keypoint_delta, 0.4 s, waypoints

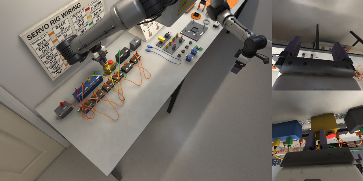R -212 898 749, 31 92 -24, 62 0 79, 15. L 594 817 660, 0 100 0, -61 0 -79, 94. Base. Camera 1760, 0 86 51, 100 0 0

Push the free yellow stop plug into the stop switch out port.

R503500498487501490505501513 L500500499 B500499500
